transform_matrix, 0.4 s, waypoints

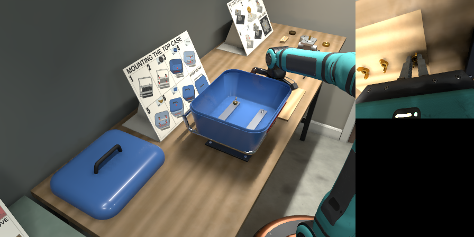R 401 -363 13, 0 0 -100, 5 100 0, 15. Camera 164 787 786, 41 -69 -60, -86 -51 0
matrix: -0.999 0.050 0.001 0.401 0.050 0.999 0.003 -0.363 0.000 0.003 -1.000 0.013; gripper: 0.015

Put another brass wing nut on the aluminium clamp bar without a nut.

matrix: -0.999 0.038 0.002 0.402 0.038 0.999 0.002 -0.360 -0.001 0.002 -1.000 0.165; gripper: 0.008
